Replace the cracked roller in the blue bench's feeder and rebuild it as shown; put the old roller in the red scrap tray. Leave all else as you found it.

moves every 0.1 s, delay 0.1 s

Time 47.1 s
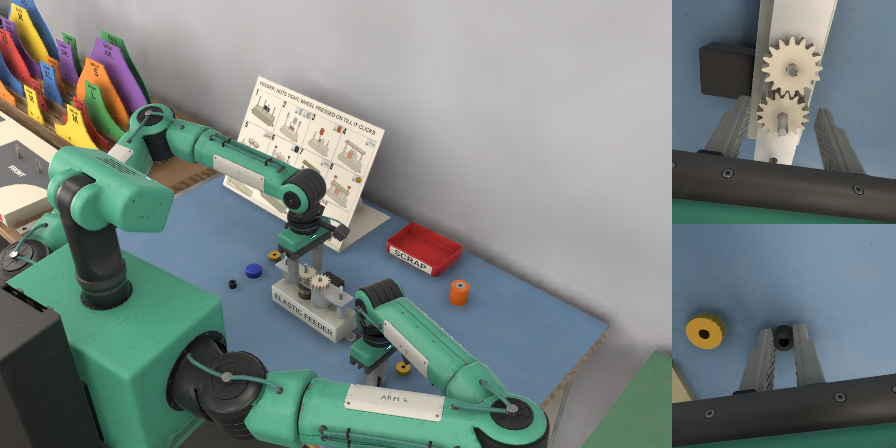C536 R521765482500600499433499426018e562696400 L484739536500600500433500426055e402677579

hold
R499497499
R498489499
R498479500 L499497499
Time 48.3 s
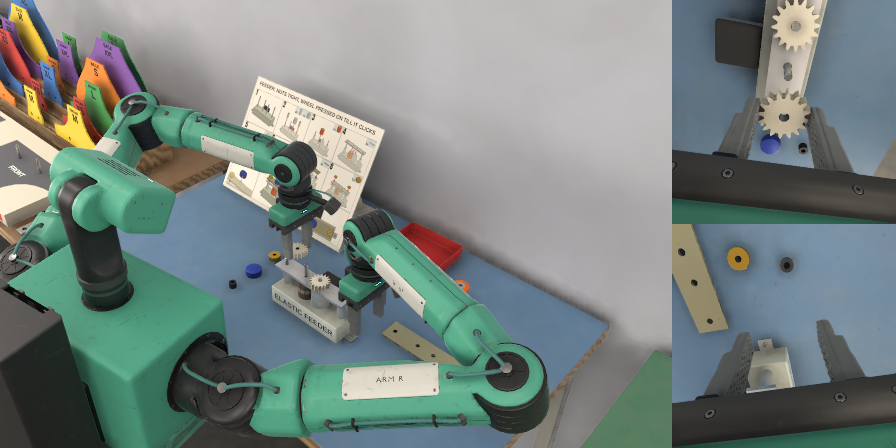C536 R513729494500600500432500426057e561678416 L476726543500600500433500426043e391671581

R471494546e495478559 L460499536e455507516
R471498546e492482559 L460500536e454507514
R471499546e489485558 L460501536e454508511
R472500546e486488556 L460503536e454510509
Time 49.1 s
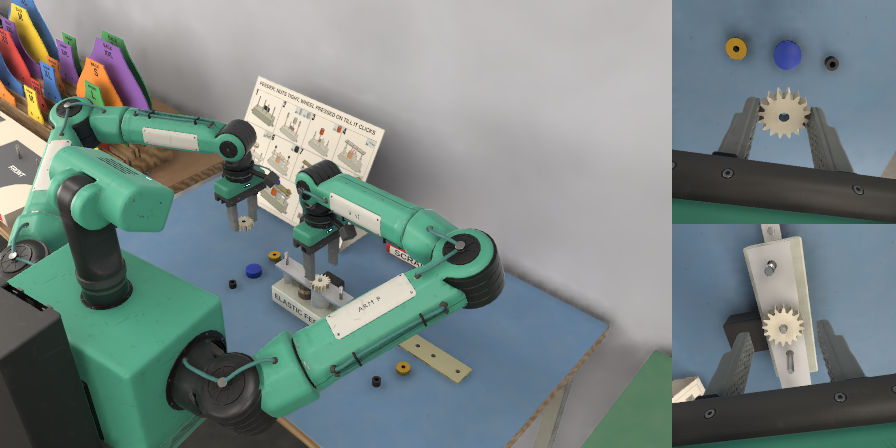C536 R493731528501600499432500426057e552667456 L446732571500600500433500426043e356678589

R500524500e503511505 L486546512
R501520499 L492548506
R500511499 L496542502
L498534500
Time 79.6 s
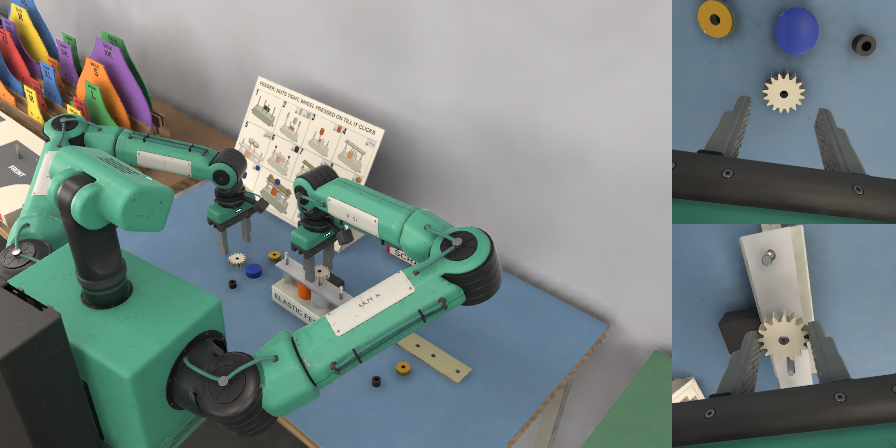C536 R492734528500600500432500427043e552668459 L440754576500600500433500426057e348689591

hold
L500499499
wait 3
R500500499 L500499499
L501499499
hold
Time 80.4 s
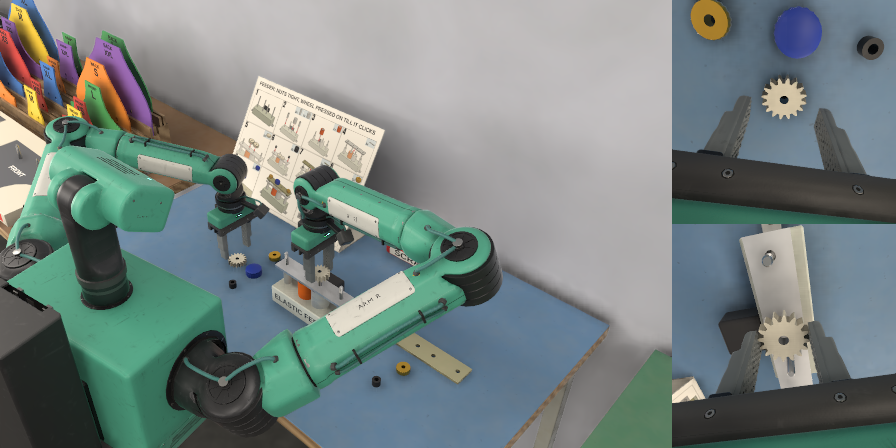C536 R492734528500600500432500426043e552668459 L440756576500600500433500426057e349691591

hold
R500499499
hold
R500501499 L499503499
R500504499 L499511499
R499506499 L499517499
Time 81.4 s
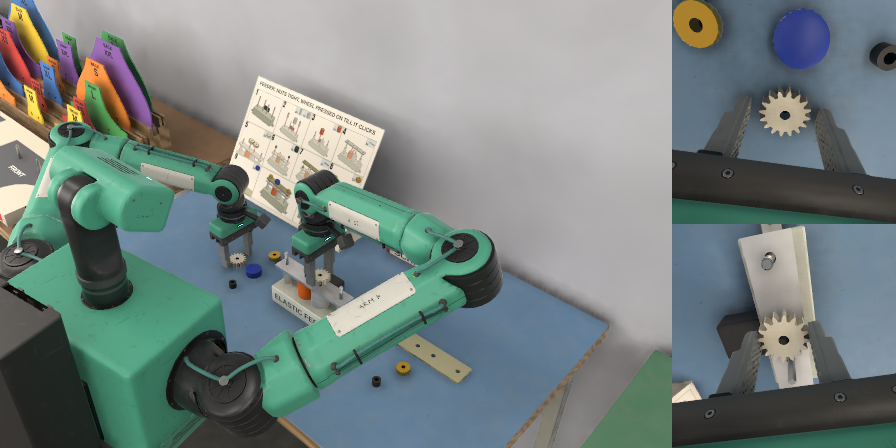C536 R493737528500600500432500426043e552670459 L440763576500600500433500426057e349695592

hold
hold
R500505499 L500499499500500500480
R500511499
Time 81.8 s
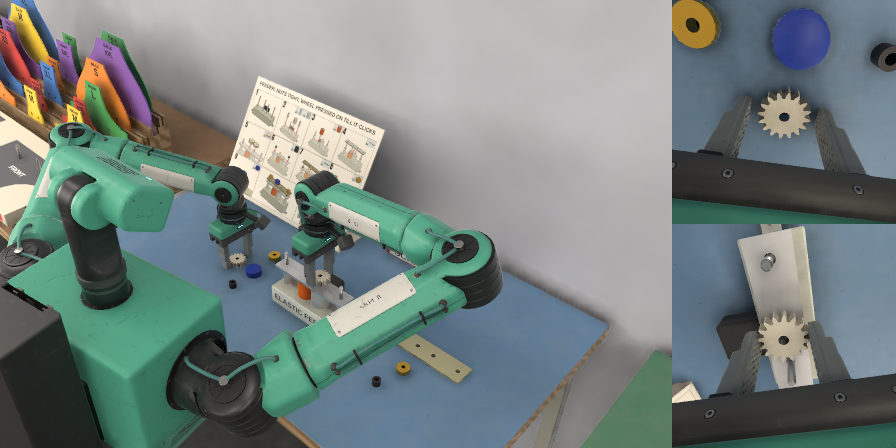C536 R493737528500600500432500426043e552670459 L440763576500600500433500426057e349695592

R500510499
R500505499500500500515
hold
R499498499 L499498499
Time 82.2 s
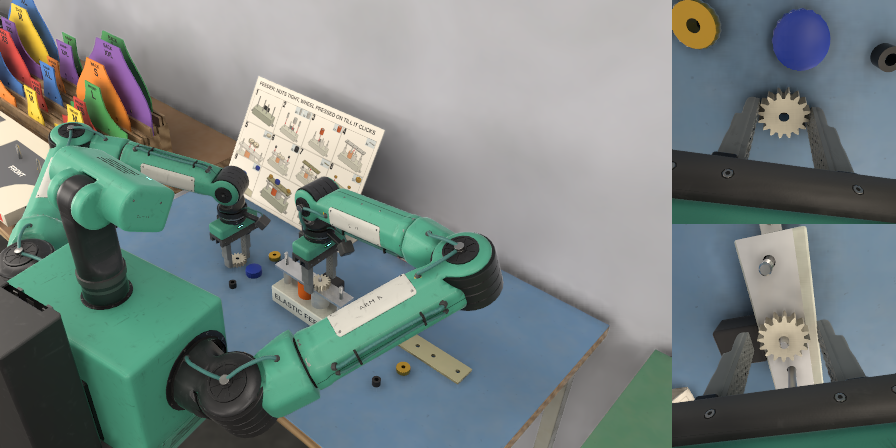C536 R493741528500600500432500426058e553672460 L440763576500600500433500426043e349695592

R499498499 L499490499
R499497499 L500479499
R500490499 L501465499e499483498
R500481499 L502455498e500478497
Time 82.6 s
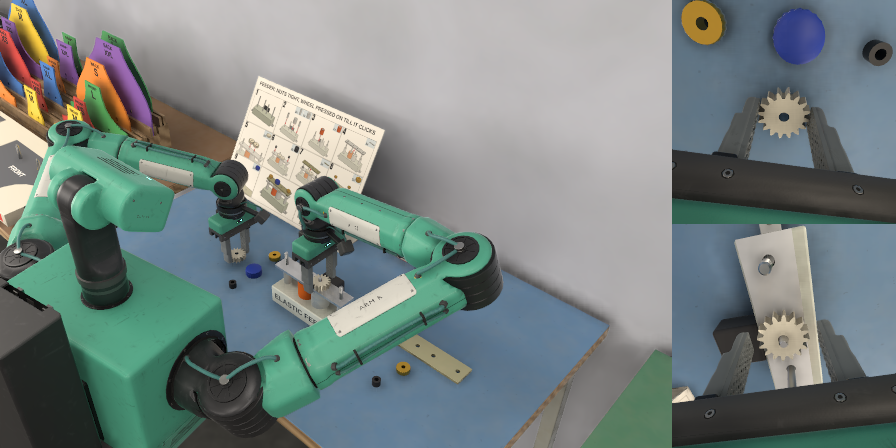C536 R493740528500600500432500426058e553671460 L440758576500600500433500426043e349693591

R500474497 L505448494e506475496
R503472492500500500474 L510448489e512476496
R511478479 L518453482e521477496
R520488466 L525460475e531478495
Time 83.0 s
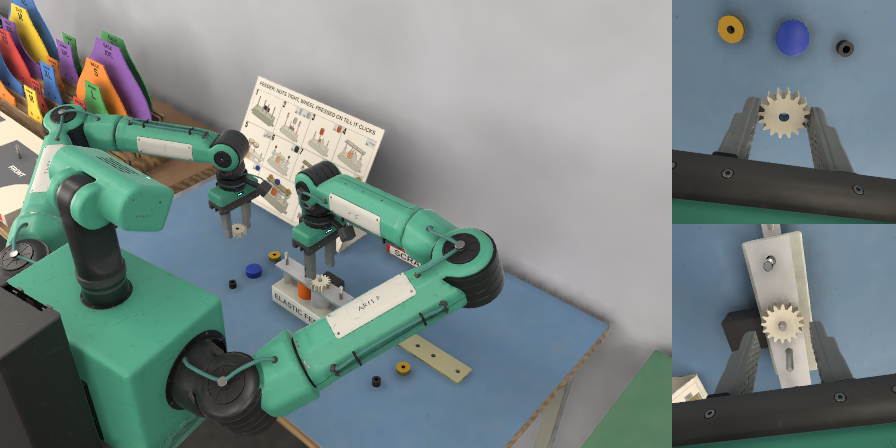C536 R495729525500600500432500427032e553667453 L444735572500600500433500426043e353681589

R526495456 L532470468e539480494
R529498452 L537481464e545485493
R529499450 L538491462e548490492
R528500451 L539496463e549493490
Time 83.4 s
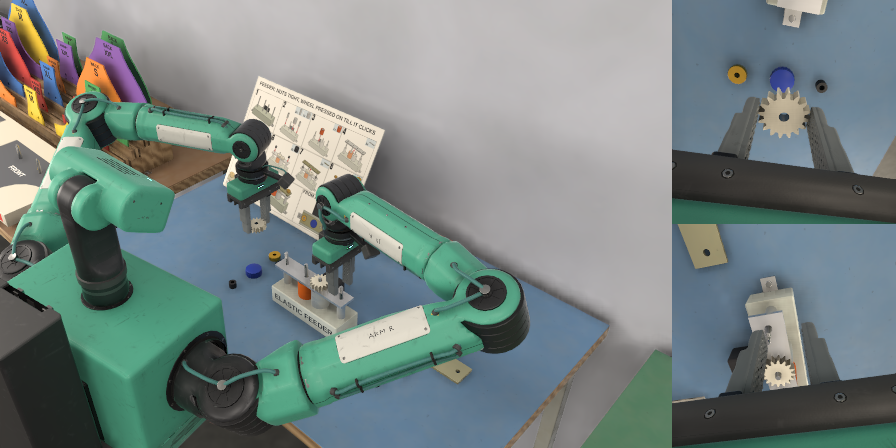C536 R507728506499600500432500426032e559673430 L460726558499600500433499426043e371673587

R527506453 L539499462e549494488
R526514455 L538500462e548496486
R522527461499500499500 L537501463e546497484
R517538470 L534502466e542499483
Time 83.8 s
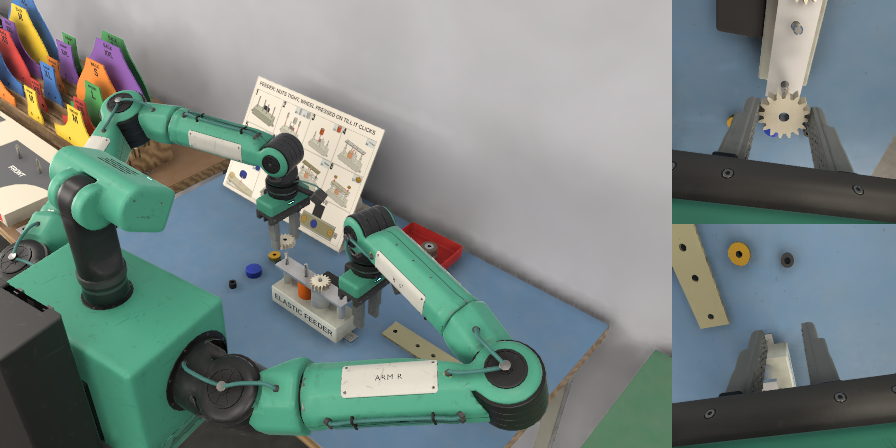C536 R517732489499600500432500426032e561681411 L475726545499600500433499426043e387671583

R510546481 L524506476e531503487
R505547490 L513510486e519506493
R501538496 L504508494e508505498
R499525498
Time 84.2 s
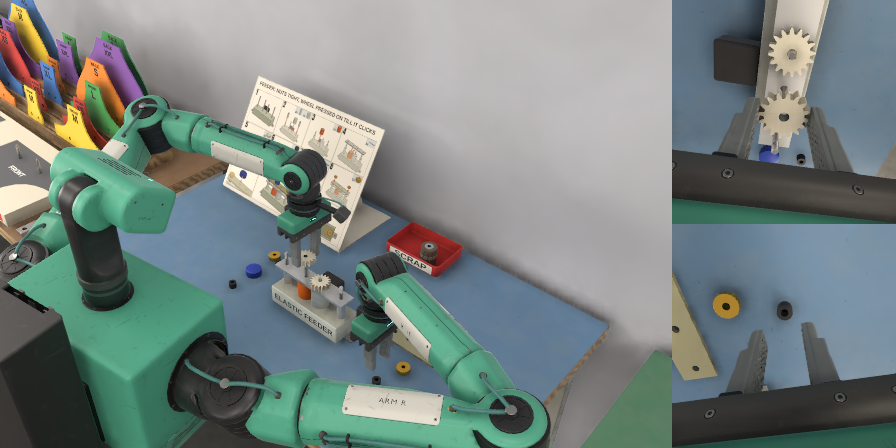C536 R521753482500600499432499426032e561693399 L485729536499600500433500426043e401672577

R499512499
hold
R499499500 L499499500
hold
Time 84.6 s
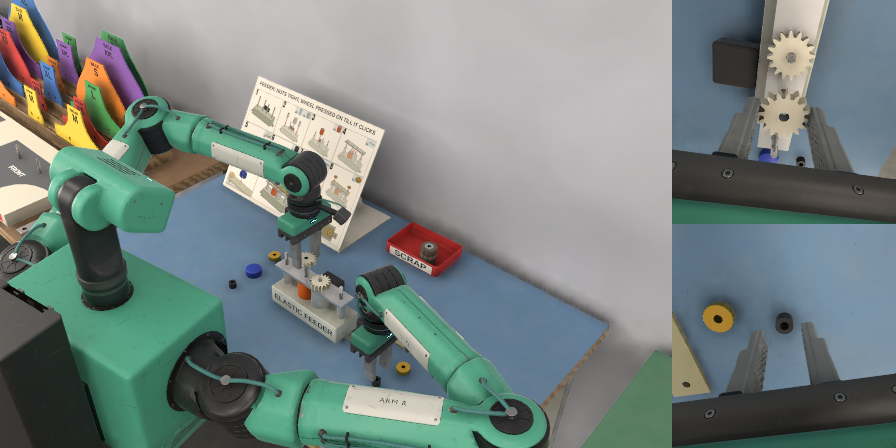C536 R521756481500600500432500426032e561695399 L485729536499600500433500426043e401672577

hold
hold
L498499500
R498499500 L497499500
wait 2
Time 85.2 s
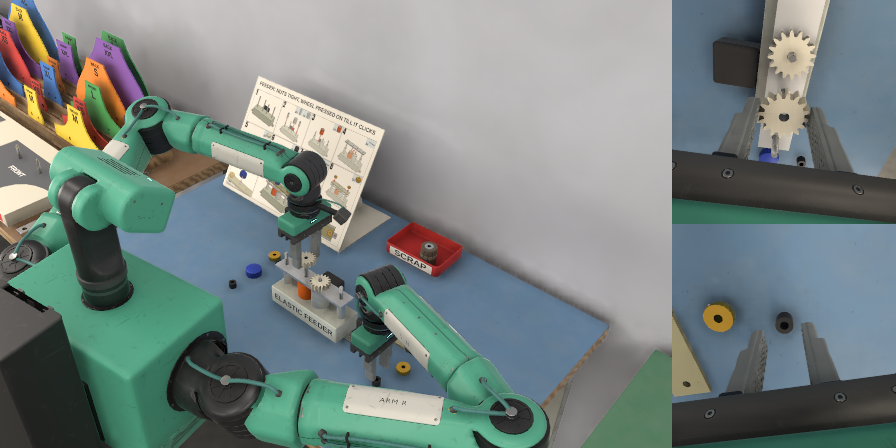C536 R521756481500600500432500426032e561695399 L484729536499600500433500426043e401672577

hold
R498507500 L499500500500501500500
R498515500 L499502500500502500500
R499519500 L499503500
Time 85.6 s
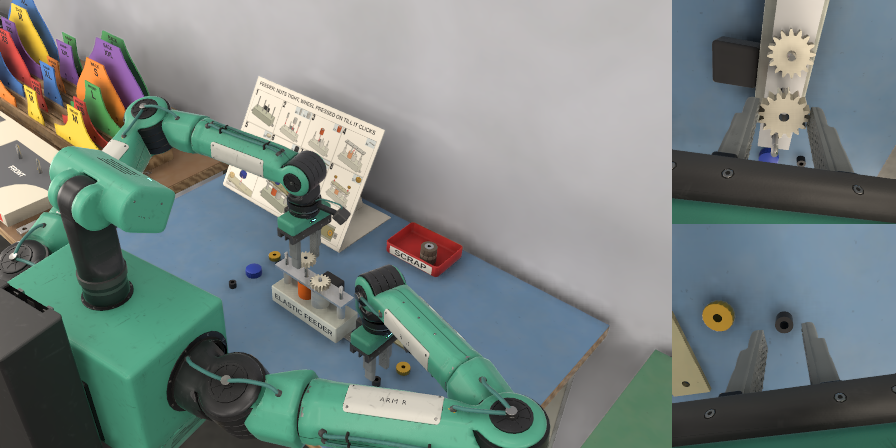C536 R521757482500600500432500426032e561695399 L484729536499600500432500426043e401672577

R499517501 L499504499
R499511500 L498504499
L498504500
hold
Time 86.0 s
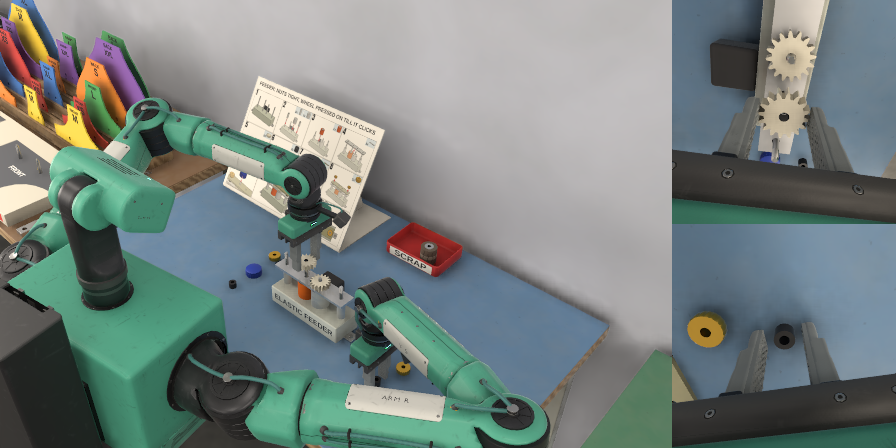C536 R521765482500600499432500426032e562697400 L484732536499600500431499427043e401673578

hold
hold
L498506500
L498512500
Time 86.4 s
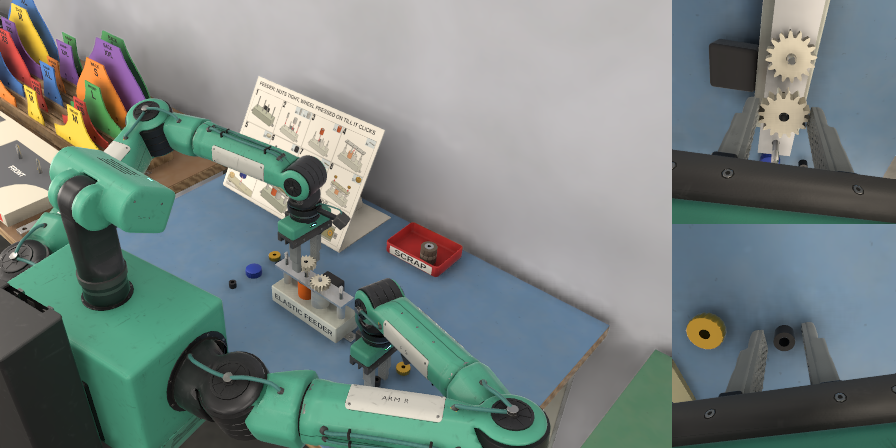C536 R521765482500600500432500426032e562697400 L484732536499600500431499427043e401674578

L498513500
L499509500
hold
hold
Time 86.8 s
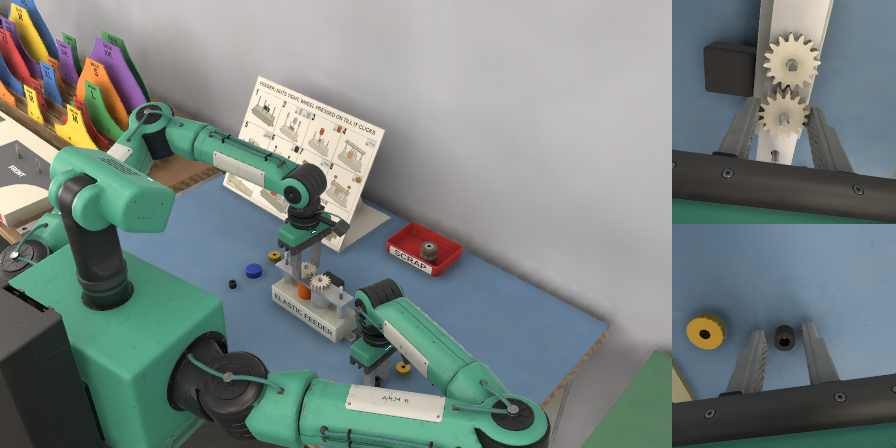C536 R521765482500600500432500426032e562697400 L484737536499600500431499427043e402676579

L498499500
hold
R498499500500500500480 L498500500
L498502500
L498505500
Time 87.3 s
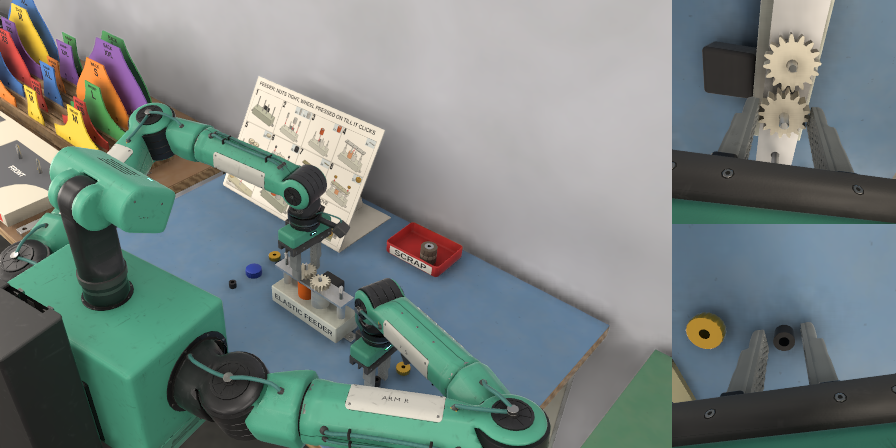C536 R521765482500600500432500426017e562697400 L484738536499600500431500427043e402677579

L498505500
L498503500500500500514
hold
R499497499
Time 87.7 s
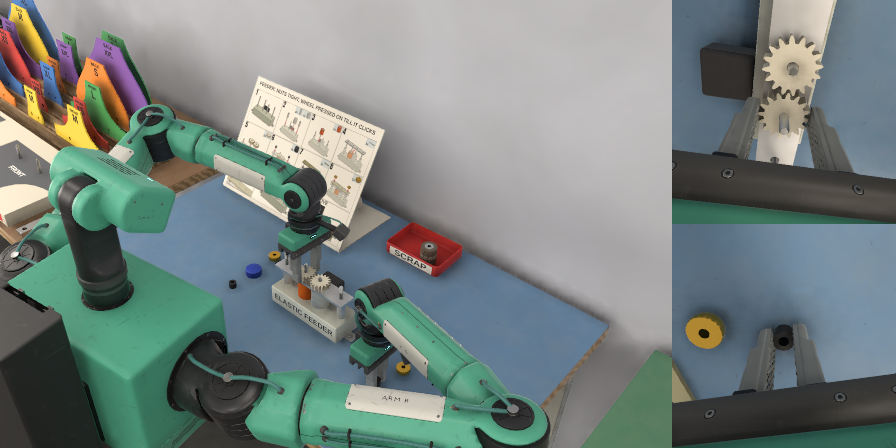C536 R521765482500600500432499426017e562697400 L484739536499600500431500427043e402677579

R499488499 L498499500
R499477500e499492498 L498497500
R498463501e498486500 L498490500
R497451503 L499482499e499490497
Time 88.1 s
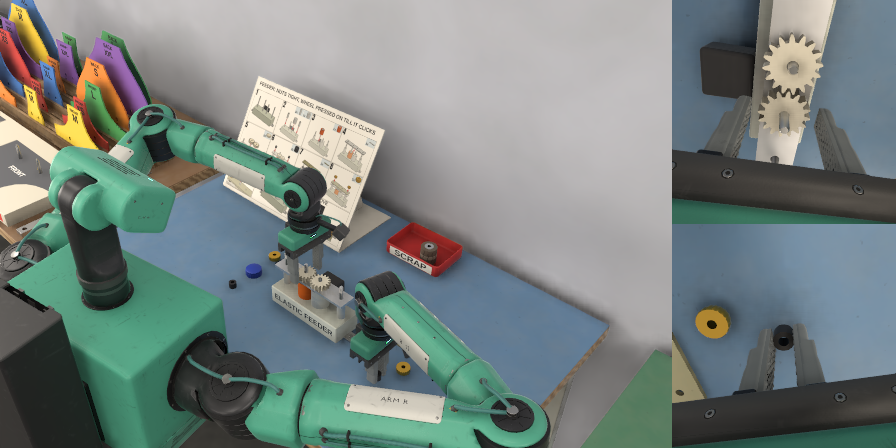C536 R521758482500600500432500426017e561696399 L484739536499600500431499427057e402677579

R495445508 L498475500e497486496
R492445514 L494471502500500499475
R487451524 L481478508
R482460534 L466487514500500500500
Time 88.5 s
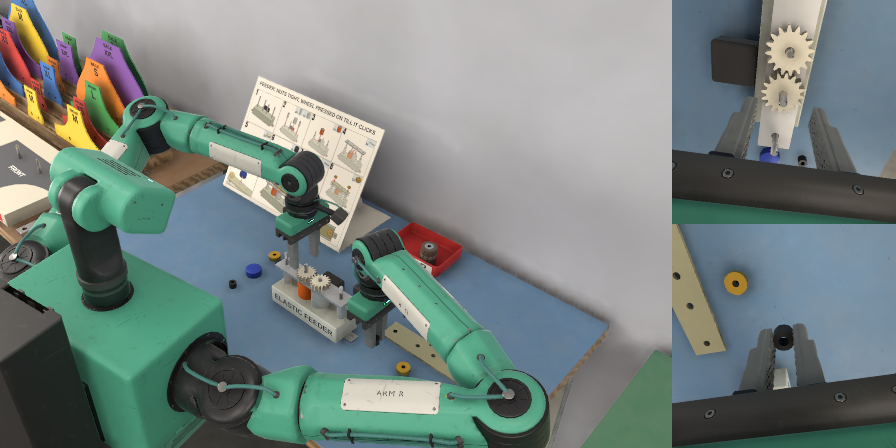C536 R518734488500600500432500426017e561684407 L481728537500600500431500427032e397671579

R477474545e499468555 L456494519e459499516
R475487550e496472559 L451497521500499500500e453500516
R475496551e494479560 L449499521e450503515
R477501547e492486555 L450501520e449506513
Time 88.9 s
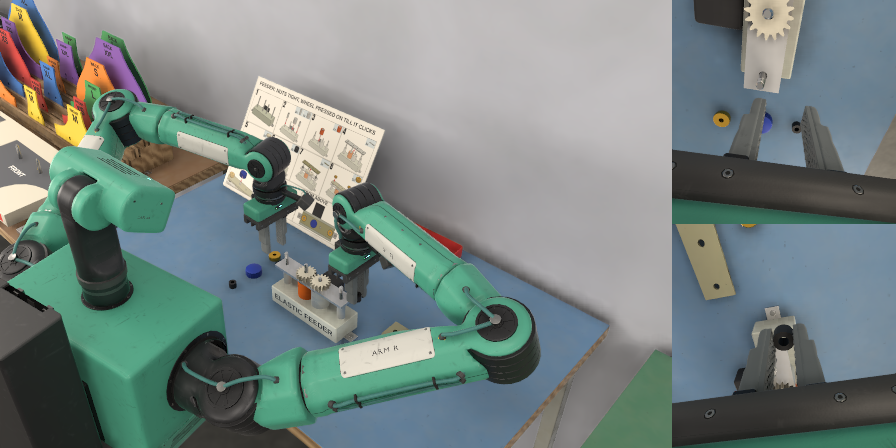C536 R509727508500600499432499426017e559672431 L461726545500600500432500427032e377671585

R482507535e493493541 L453506519500499501500e451508511
R489511521 L456514518e454512508
R495508508 L466528513
L477541508
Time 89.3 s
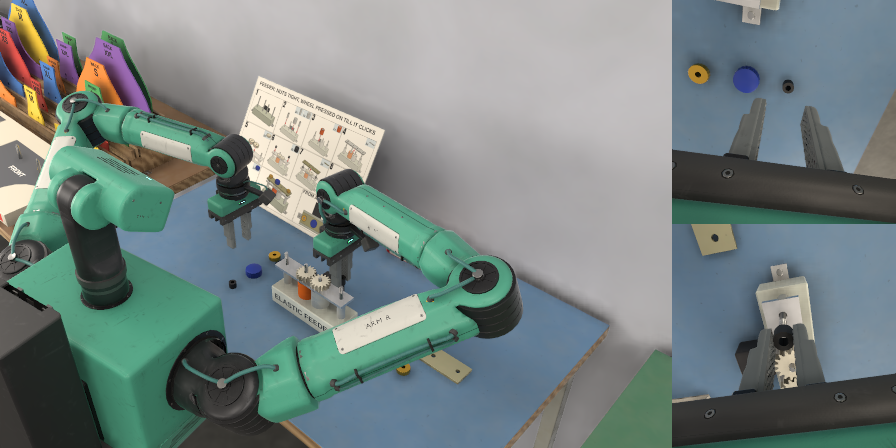C536 R503730518500600499432499427017e557670444 L444733553500600500433500426032e358676588

L487548505500500500500
L492547503
L496537501e500518504
L498524499e503510502
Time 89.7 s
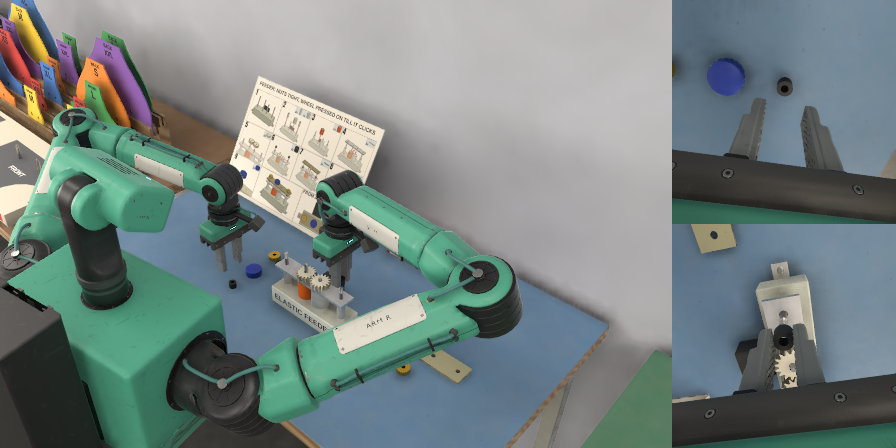C536 R503730518500600499432500426017e557670443 L440751554500600499433499426032e355685591

L499512498
hold
hold
hold
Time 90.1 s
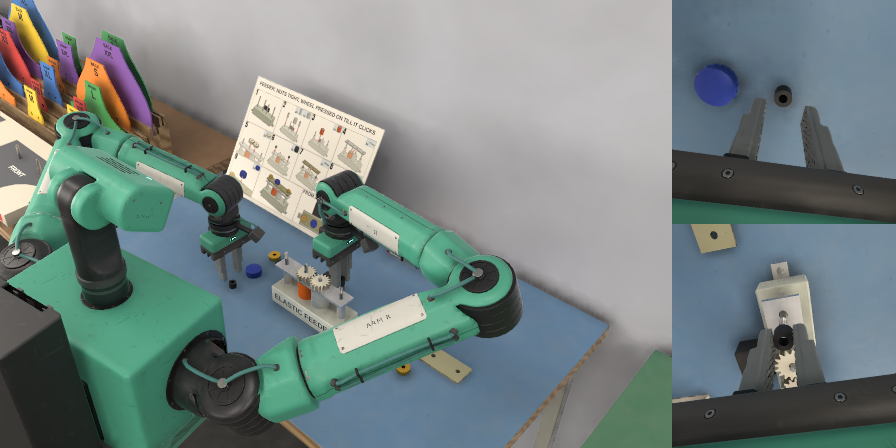C536 R503730518500600499432500426017e557670444 L440755554500600500433500426032e355688591

hold
hold
R500500499 L501499499
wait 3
R499502499 L499507499
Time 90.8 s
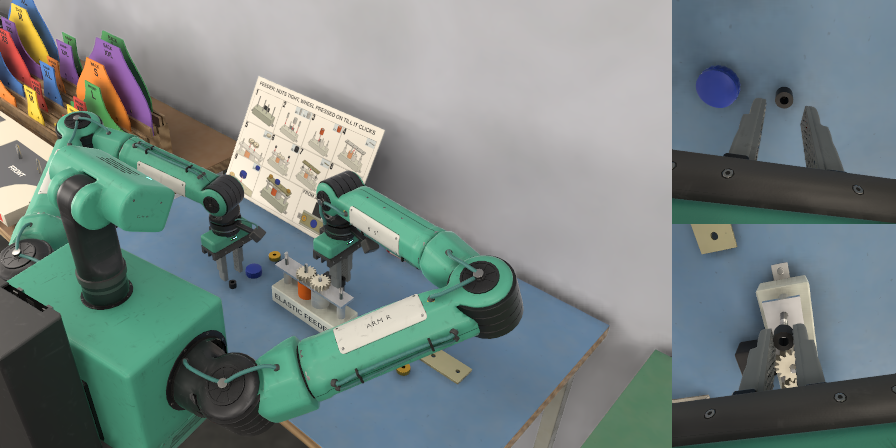C536 R504730518500600499432500426017e557670443 L440755554500600500433500426032e356688591

R499504499 L499516499
R500506499 L500520500
R500505499 L500517500
R499503499 L499510499
